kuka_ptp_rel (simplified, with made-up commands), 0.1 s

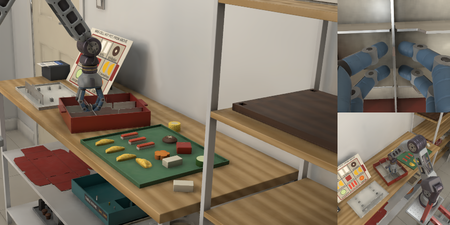R joints 4 26 120 0 33 10, 774 -30 47, 1 0 -100, 97 -24 1, 12, tips 18 -15 146, 18 14 146, -18 14 146, -18 -13 146. Torso joints 345. Base. Camera -39 -1715 657, 55 78 -31, 82 -57 4

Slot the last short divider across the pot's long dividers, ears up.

PTP_REL {A1 -0.09, A2 -0.15, A3 -0.13, A4 0.00, A5 0.28, A6 0.09}
GRIP(15.6)
SET_index({index_x 0.0, index_y -1.4, index_z 0.5})
SET_middle({middle_x 0.0, middle_y -1.4, middle_z 0.5})
SET_ring({ring_x 0.0, ring_y 0.2, ring_z 0.9})
